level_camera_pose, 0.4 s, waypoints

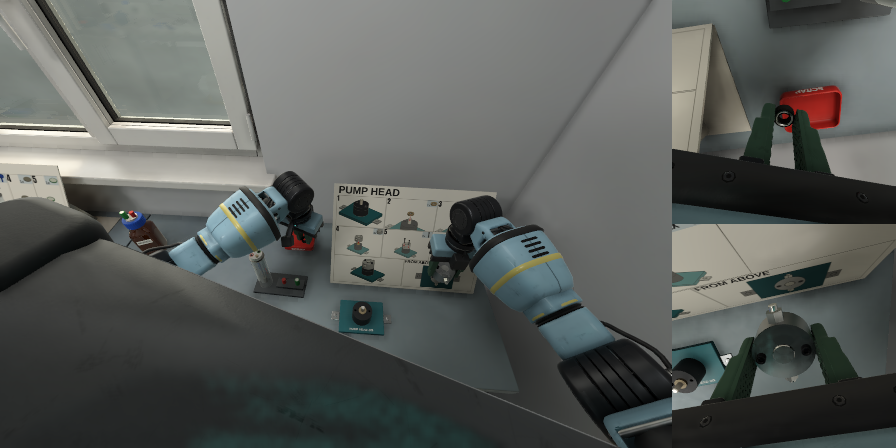R 275 588 366, 0 100 1, 100 0 -7, 52. L -90 593 481, 2 98 18, -90 -6 43, 19. Base. Head 22 48. Camera 721, 0 74 67, 100 0 0
R569647341500600501600500493052 L477648370502598518410494543019 B500500500 E500500

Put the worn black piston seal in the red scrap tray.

R569647341500600501600500493042 L470657388501597524401505486000
